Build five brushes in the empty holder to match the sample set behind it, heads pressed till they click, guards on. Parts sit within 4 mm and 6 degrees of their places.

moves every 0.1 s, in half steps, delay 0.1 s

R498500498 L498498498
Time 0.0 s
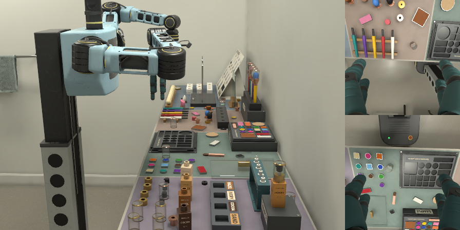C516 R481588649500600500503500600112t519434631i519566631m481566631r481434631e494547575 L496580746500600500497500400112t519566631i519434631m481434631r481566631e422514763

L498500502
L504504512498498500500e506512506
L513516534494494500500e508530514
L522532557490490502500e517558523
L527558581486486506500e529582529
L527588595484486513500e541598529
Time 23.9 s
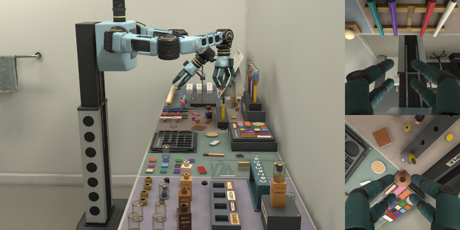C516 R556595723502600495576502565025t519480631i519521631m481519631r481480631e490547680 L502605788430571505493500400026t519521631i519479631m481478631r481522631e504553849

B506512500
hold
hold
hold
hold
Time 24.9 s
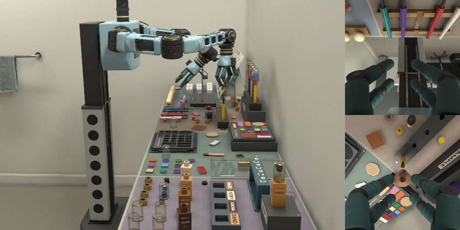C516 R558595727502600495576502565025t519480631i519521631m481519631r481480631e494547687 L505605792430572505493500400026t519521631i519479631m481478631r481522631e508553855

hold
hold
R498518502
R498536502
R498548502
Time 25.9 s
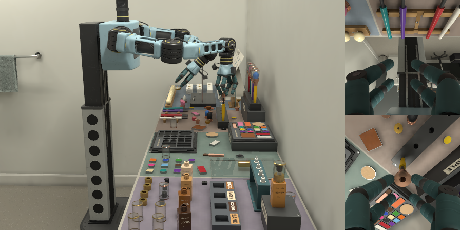C516 R558607727502600495576502565025t519480631i519521631m481519631r481480631e493552687 L505605791430572505493500400026t519521631i519479631m481478631r481522631e508553855

R498542500
R498540500t500501500
R498526500t500501500i500499500
Rt500499500i500501500m500501500r500499500
Rt500496500i500504500m500504500r500496500
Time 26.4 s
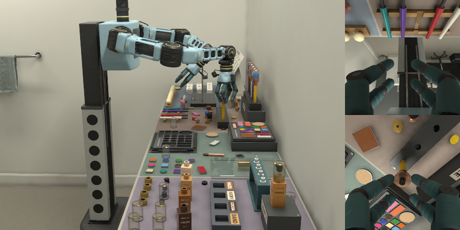C516 R559615727502600495576502565025t519480631i519521631m481520631r481480631e493555688 L505605791430572505493500400026t519521631i519479631m481478631r481522631e508553855

Rt500494500i500506500m500505500r500495500
Ri500504500
Rm500503500r500497500
hold
Rm500502501
Rr500499501
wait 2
R496466502t500503499i500497499m500497499r500503499 L496518500
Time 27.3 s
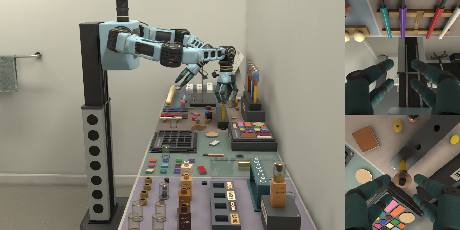C516 R558615727502600495576502565036t519474631i519526631m481526631r481474631e493555688 L505605791430572505493500400026t519521631i519479631m481478631r481522631e508553855

R490432505t500506499i500492498m500491498r500508498 L496540500
R472404506t500502499i500498499m500497499r500503499e497460482 L494578500500500498500
R448394508t500504499i500494499m500493499r500507499e488458469 L494606500
R420402506t500501500i500500501m500499500r500501500e477464456 L494614498500498498500
R398414504t500504499i500495499m500494499r500505499e468470448 L494600498
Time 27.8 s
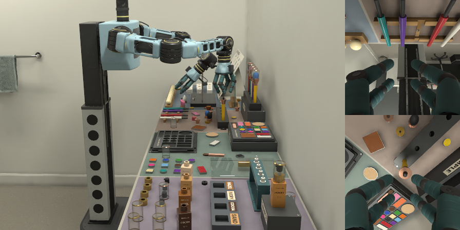C516 R553599728503600495576501565026t519479630i519521630m481520630r481480630e491548682 L504619791430571505493500400026t519521631i519479631m481478631r481522631e507560853

R384428503t500500501i500499500m500499500r500501500 L494564498
R382436503t500499501i500501501m500503501r500497501 L496530500
R394442506i500503501m500504501
R414450508
R446466506
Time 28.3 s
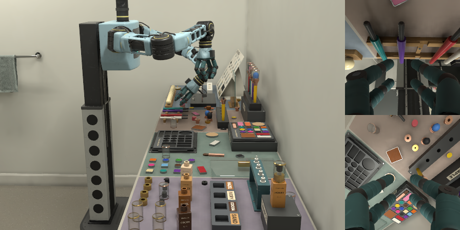C516 R533585729503600496576500565025t519479631i519520631m481520631r481480631e484545673 L504630791430572505493500400026t519521631i519479631m481478631r481522631e506564851

R472482504
R490494503
L498500500
hold
hold
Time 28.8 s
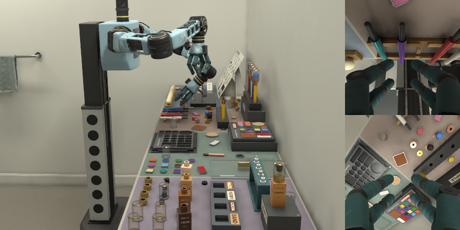C516 R526581729502600495576501565027t519479631i519521631m481521631r481478631e482544671 L504630791431572505493500400026t519521631i519479631m481478631r481522631e506564851

hold
hold
R496498502
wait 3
L474508504
L452520508
L444534508
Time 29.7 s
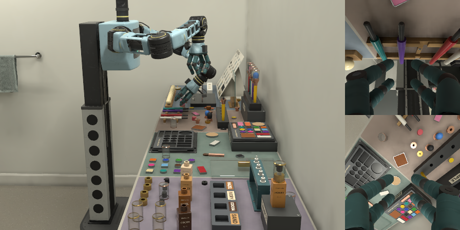C516 R526581730502600495576501565027t519479631i519521631m481521631r481478631e482543671 L503630791431572505494500400026t519521631i519479631m481478631r481522631e506564851

L454542507500498500500
L472548504
L486546501
L494534500
hold
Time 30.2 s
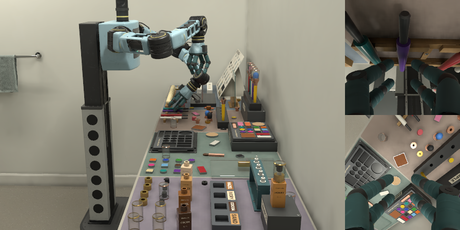C516 R526581730502600495576501565027t519479631i519521631m481521631r481478631e482544671 L495639792431572504494500400026t519521631i519479631m481478631r481522631e504568853

hold
L498500502t500495500i500506500m500505500r500495500
hold
Lm500505500
Lt500496500i500504500m500505500r500495500
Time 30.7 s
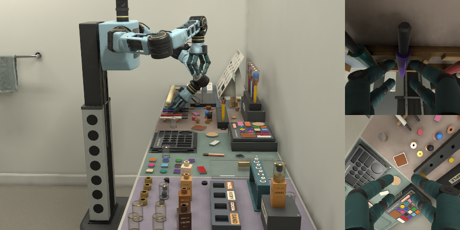C516 R526581730502600495576501565027t519479631i519521631m481521631r481478631e482544671 L495642792431572504494500400020t519518631i519482631m481481631r481519631e503570853

Li500504499m500504499r500496499
Lt500494498i500509497m500509497r500491497
Lt500499499i500503499m500502499r500498499
Lt500496498i500507497m500506498r500495498
Lt500495498i500509496m500506498r500495498
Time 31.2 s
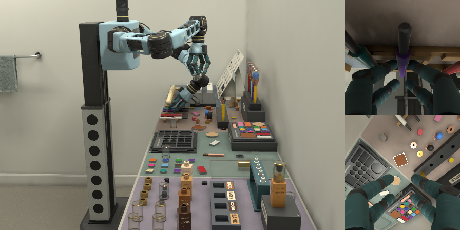C516 R526581730502600495576502565027t519479631i519521631m481521631r481478631e482544671 L495642792431572504494500400012t519514630i519486631m481489630r481512629e503569853

Li500509497
hold
hold
R492500501496512498500e500488498
R486502499494524494500e496476498 Lr500499500
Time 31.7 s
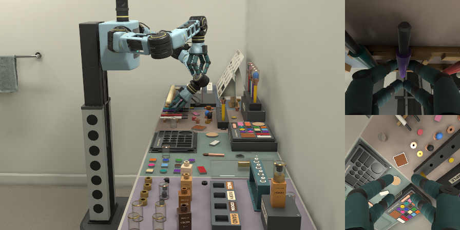C516 R526581730502600495576502565027t519479631i519521631m481521631r481478631e482544671 L495642792431572504494500400011t519514630i519487631m481493628r481508628e503569853

R482502497489536493500e498476498
R480502498487542493500e502476504
R480502498485546493500e504474506
R480504498484546495500e507466510 Lt500496499i500507497m500499500
R480504498484546495500e509462515 Lr500500501
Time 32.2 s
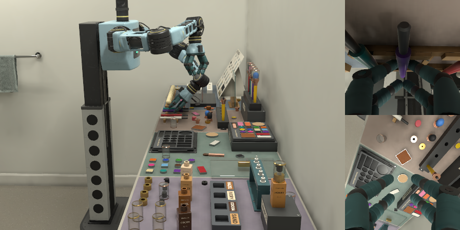C516 R523581729504599487590502544027t519479631i519521631m481521631r481478631e482539671 L495641792431572504494500400011t519514630i519487631m481493628r481508628e503569853

R480504499484546497500e511462519
R480506499484546497500e512460521 Li500506498
R480508498482546499500e512458523 Lr500501500
R480510498482546501500e512462523 Lt500497499i500505498m500499501
R480510498484546501500e512464527 Lm500498501r500502500
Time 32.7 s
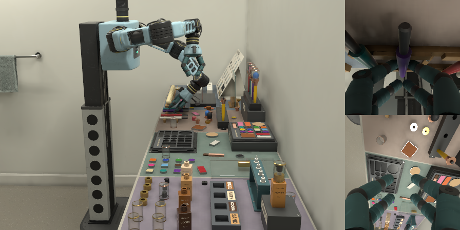C516 R519583728500597474599503510027t519479631i519522631m481521631r481478631e484530674 L495641792431572504494500400011t519514630i519487631m481492628r481508629e503569853

R480512498484546503500e514476525 Li500504498
R480516498484546503500e514486523 L498496500
R478518498486546505500e512484523 L498476500500502498500i500505498
R476520498486546505500e512486523 L500456500500502496500t500496499i500507498m500502500r500499500
R476522498486546505500e511494517 L504450494499508484500i500508497m500503499r500497499
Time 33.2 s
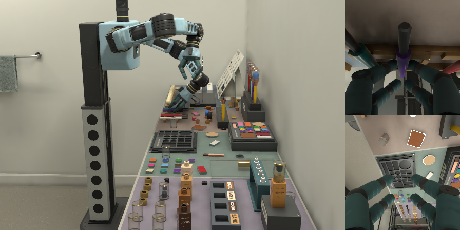C516 R514586727487593465597505475027t519479631i519522631m481521631r481478631e486525679 L495641792431572504494500400011t519514630i519487630m481491629r481510629e503569853

R476524496488548505500e511506511 L509456485498512474500t500495499
R474526496488548507500 L518462473497518464500
R473530494490546507500 L527464462497520460500t500497499i500506498m500499500r500501500
R471532494490546507500 L537466453495520458500t500498499i500504499m500497501r500503501
R471534492490546507500 L544466447495518458500i500503499r500504501e519456460
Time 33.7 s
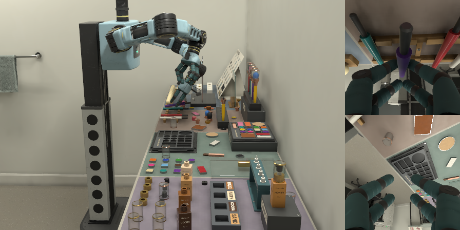C516 R508592726468588465580505440027t519479631i519522631m481521631r481478631e488526681 L499631787449586510483501401011t519514631i519487631m481493628r481508628e507560851

R469536492491548509500 L548466444493518458500t500499500m500496502
R469536492491548509500 L552464444493520456500i500503499r500503501
R469538492493548509500 L552464444491520457500t500497499i500505498m500499500r500500501
R469540492493548509500 L554466446489518457500i500504499m500501500r500499500
R469542492493546509500e493522484 L554466448487518457500t500497499m500501500r500499500
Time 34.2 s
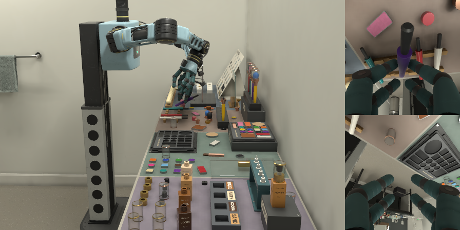C516 R503599725453583472556504417027t519479631i519522631m481521631r481478631e488530679 L510625776477597510471503404012t519514631i519487631m481489630r481512630e510553844

R469544490493546511500 L556468448487518459500i500503499
R471546490493546511500 L557470452485520459500t500499499i500503499m500499500r500501500
R471546488495548510500 L557472454483520459500t500499500r500502501
R471546486495548512500 L555474458481520459500m500498501
R473544486495546512500 L555476460479520459500t500498500i500504499m500500499r500499500
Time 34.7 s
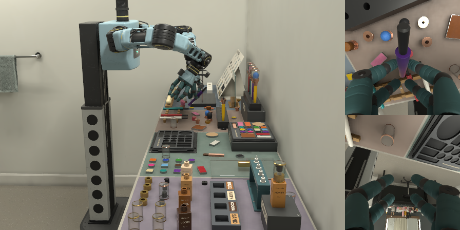C516 R496609722439578487524503403027t519479631i519522631m481521631r481478631e485536675 L523618765508600501459505409012t519514631i519486631m481489630r481512630e511547839

R477540488495540512500 L555480464479520461500t500497499m500501500e500488504
R483532489495532510500 L556484468477520464500r500499499e501488508
R489520493497520508500 L556490470475522466500t500498499i500503499m500499500r500501500
R494508496498510504500 L556496472473522466500
L556504474474524468500t500499500i500502500
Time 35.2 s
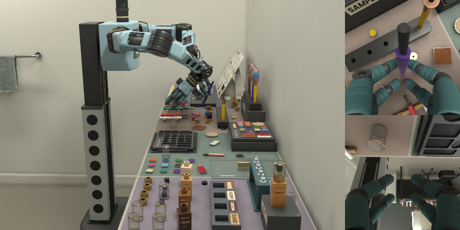C516 R492617720430572503495500400027t519479631i519522631m481521631r481478631e481542670 L537614755536591481445504416012t519514631i519486631m481489630r481512630e511544840

L558512476472524470500m500499501
L560524475470526472500t500498500i500504499m500501500
L560536475470528474500e493546519
L556548476474526478500i500503499m500500499e492548507
L547550480479524482500t500499499m500499500e492546499
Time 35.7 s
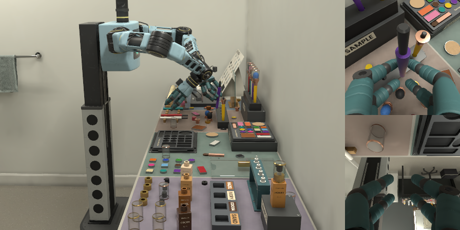C516 R492617720430572504494500400027t519479631i519522631m481521631r481478631e481542670 L550617749547577458433501426012t519514631i519486632m481489630r481512630e510550844

L529538488i500502499r500501500
L512520497492508495500
Lt500499500
Lt500497500i500504499m500501500r500499500
Lt500496499i500506498m500504499r500496499
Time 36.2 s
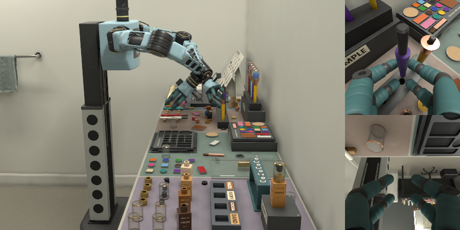C516 R492618720430572504494500400027t519479631i519522631m481521631r481478631e482542670 L556623745548569445425499434012t519514631i519486631m481488630r481513630e509556843

R498498502 Lm500503499
Lr500498500
Lt500498499i500504498m500499500r500501500
L500500504i500504499m500498501r500502501
Lt500499500i500503499
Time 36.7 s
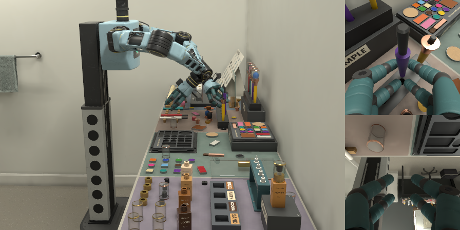C516 R492617720430572504494500400027t519479631i519522631m481521631r481478631e482542671 L556624745548568445425499434011t519514631i519487631m481491629r481510630e509557844

Lm500498501r500502501
L498498502
Li500502499
hold
hold
L489502509502500502500m500499500r500501500
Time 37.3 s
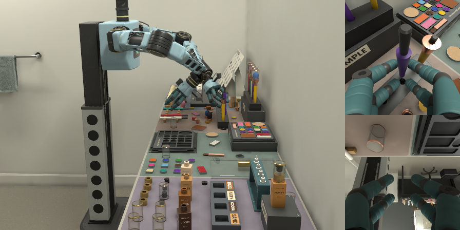C516 R492617720430572504494500400027t519479631i519522631m481521631r481478631e482542670 L556624746548568445425499434012t519514631i519486631m481488630r481513631e509556844

L481508515502500504500
L483516515
L489522511
L494526504
L498524502
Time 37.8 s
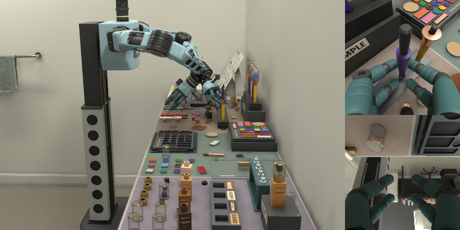C516 R492617720430572504494500400027t519479631i519522631m481521631r481478631e482542670 L554626748547570446425499434012t519514631i519486631m481487630r481513631e509558845

L498518500
hold
hold
L498498502
hold
hold
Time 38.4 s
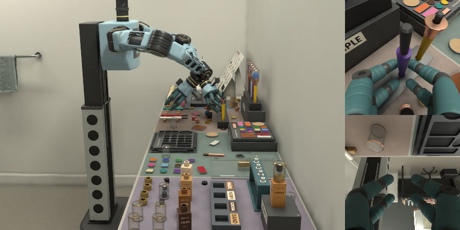C516 R492617720430572504494500400027t519479631i519522631m481521631r481478631e482542670 L554630747547570446425499434012t519514631i519486631m481487630r481514631e508560844

L498508502
L498518502
L498522502
L498520502t500499500i500502500
L498512502i500501500
Lt500501500i500499500m500499500r500501500
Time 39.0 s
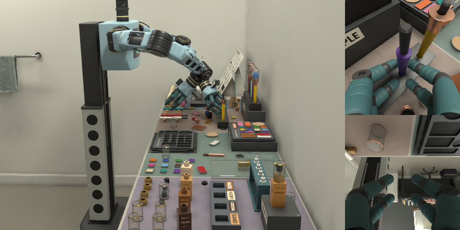C516 R492617720430572504494500400027t519479631i519522631m481521631r481478631e482542671 L554633747547570446425499434012t519514631i519486631m481487630r481514631e507562844

Lt500503500i500497500m500496500r500504500
Lt500506500i500495500m500494500r500506500
Lt500506499i500494499m500493500r500506500
hold
Lt500502500i500497500m500497501
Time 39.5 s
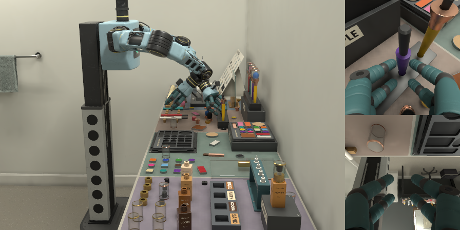C516 R492617720430572504494500400027t519479631i519522631m481521631r481478631e482542671 L554634747547570446425499434023t519520631i519481631m481482630r481519631e507563844

hold
Lr500501500
Lm500499500
hold
L498500502
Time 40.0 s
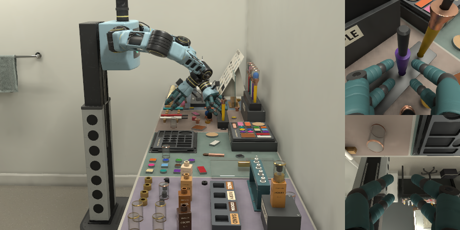C516 R492617720430572504494500400027t519479631i519522631m481521631r481478631e482542671 L554634747547570446425499434027t519521631i519479631m481480631r481521631e507563844

hold
L494496504t500505500i500495500m500494500r500506500
L481476519502502500500
L469452538504504502500
L464436555510514505500m500498500
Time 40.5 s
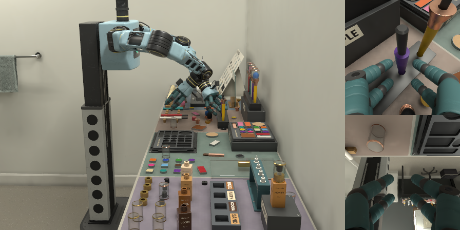C516 R492617720430572504494500400027t519479631i519522631m481521631r481478631e482542671 L553633748546570446425499434033t519525631i519476631m481475631r481524631e507563845

L467434565519524509500
L477438570525530510500e507384538
R498500506 L490444575531532510500
R507506534 L502448582533532508500
R513514569 L509450588534532503500
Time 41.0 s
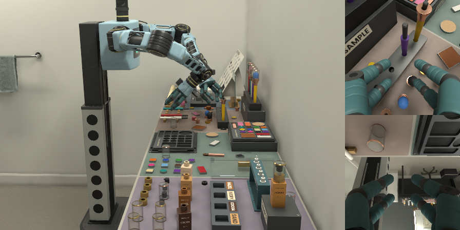C516 R492617720430572504494500400027t519479631i519522631m481521631r481478631e482541671 L548620762535579450415503447036t519526631i519474631m481474631r481527631e508544856

R520522601 L515454593534534501500
R523526621 L519458597534534499500
R526526628500502498500 L523460599532536498500
R524526633502502496500 L526460600532536498500
R524526633 L528460602532536496500e479478536
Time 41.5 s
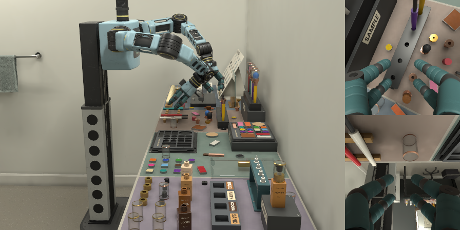C516 R496622740430571503495499400027t519479631i519522631m481521631r481478631e493547685 L551611781524590463405514471037t519526631i519474631m481474631r481527631e505532864

R524528629 L528460604530538496500e478482534
R520532613 L530460606528538496500e476482534
R517532591 L530462610528538496500
R510522557500500500500 L528462610528538496500
L526464608528540496500
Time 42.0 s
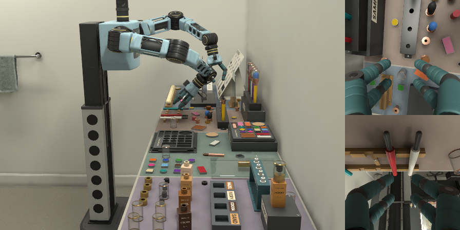C516 R502628765431572504494500400027t519479631i519522631m481521631r481478631e500555707 L557603804519595477402520502037t519526631i519474631m481474631r481527631e499528873

L524464607526540496500
L524466607526540498500e482492521
L522468605526540498500e483490517
L522472605528540498500e487490513
L520474601528538498500
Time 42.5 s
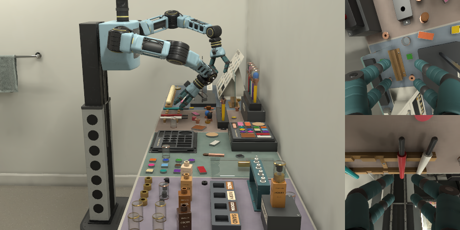C516 R502630769431572503495500400027t519479631i519522631m481521631r481478631e500556711 L564596830516598491409519537037t519526631i519474631m481474631r481527631e493527880

L515480597530538498500
R498500498 L513484591530538496500
L510492585530538494500
L510500577529536492500
L505512570529536492500
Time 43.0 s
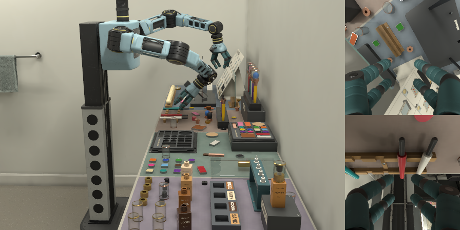C516 R503630769431572504495500400027t519479631i519522631m481521631r481478631e500556711 L567593849518598505423512562037t519526631i519474631m481474631r481527631e490527883

L502524558529534488500
L501538546529534486500
L498554530529534480500
L497568516524532478500e486538521
L494574500518528479500e491546517
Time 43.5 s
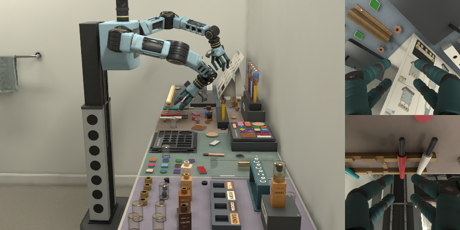C516 R502630769431572504495500400027t519479631i519522631m481521631r481478631e500556711 L569601862533592520444502583037t519526631i519474631m481474631r481527631e486531889

L493570490515522481500
L495546488509514487500
L495522490503508492500
hold
hold
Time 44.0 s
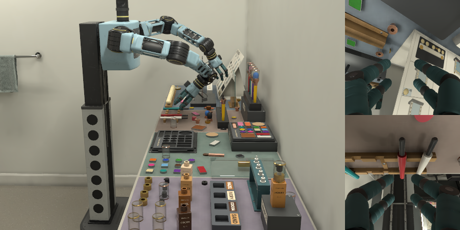C516 R503630769431572504495500400027t519479631i519522631m481521631r481478631e500556711 L569611862545587523455500590037t519526631i519474631m481474631r481527631e485536890

L498498500
hold
hold
hold
R500500494 L498496496
hold
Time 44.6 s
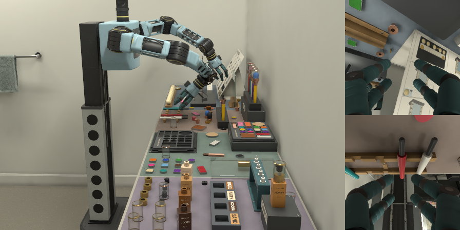C516 R503630769431572504495500400027t519479631i519522631m481521631r481478631e500556711 L569612862545586522456500590037t519526631i519474631m481474631r481527631e485536891

hold
hold
hold
R474508502502502500500e500498494
R450520504
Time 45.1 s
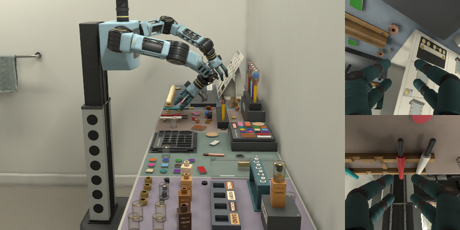C516 R503630768431572504494500400027t519479631i519522631m481521631r481478631e500557711 L569611861545586522456500590037t519526631i519474631m481474631r481527631e485536891

R442532504
R452542504500502500500
R470548502
R484548501
R494534498
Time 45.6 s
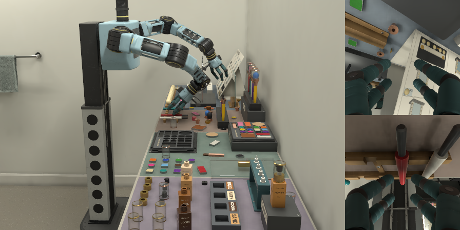C516 R494638770430572505493500400027t519479631i519522631m481521631r481478631e499559709 L569611861545586522456500590037t519526631i519474631m481474631r481527631e485536890

hold
hold
Rt500505500i500496500m500496500r500505500
hold
Rt500505500i500496500m500496500
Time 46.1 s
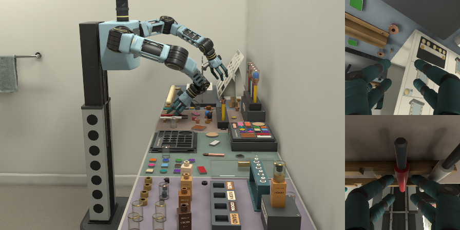C516 R493641769431572505493500400021t519482631i519519631m481519631r481481631e499562710 L569611861545586522456500590037t519526631i519474631m481474631r481527631e485536890

Rt500504500i500496500m500496500r500505500
Rt500501500i500499500m500499500r500502500
Rt500505498i500494498m500494498r500507498
Rt500502500i500498500m500498500r500502500
Rt500505499i500494498m500494498r500506498
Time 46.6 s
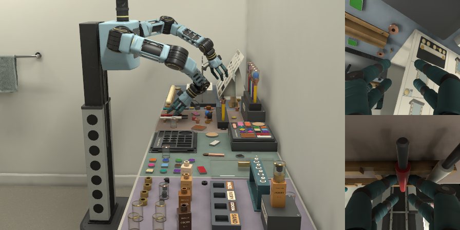C516 R493641770431572505493500400013t519486630i519515630m481515630r481486630e499562710 L569611861545586522456500590037t519526631i519474631m481474631r481527631e485536890

Rt500505498i500492497m500493497r500507497
hold
Rt500505498i500492498m500496499r500504499
Ri500493498
Ri500492498m500498500r500502500
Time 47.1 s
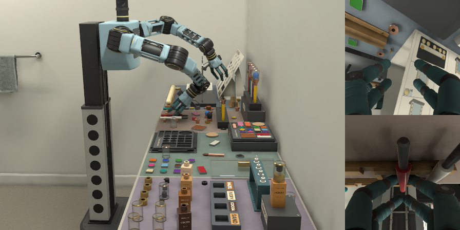C516 R493641770431572505493500400011t519487630i519515630m481508628r481493628e499562710 L569611861545586522456500590037t519526631i519474631m481474631r481527631e485536890

R498486498500500498500
R498464498500498496500t500504499i500494498m500500501r500499500
R500448500501492490500t500503500i500495499m500502501r500498501
R504448502501484482500t500502500i500497499m500503501r500496501
R512456505500476474500i500498499m500504501e513446511
